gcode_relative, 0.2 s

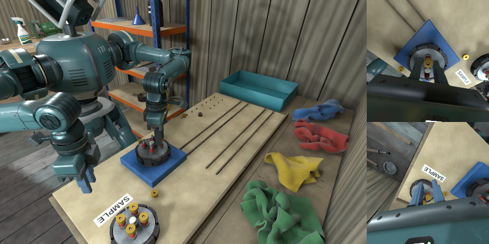R 521 -266 163, 0 -1 -100, -71 71 0, 22. L 489 7 123, 0 -2 -100, 56 -83 2, 28. Base. Camera 917 -359 567, -54 63 -56, 76 65 -1

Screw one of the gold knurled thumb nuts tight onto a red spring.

T2 G91 G1 X0.2 Y0.0 Z-0.5 A0.1 B0.3 C25.6 S27.7
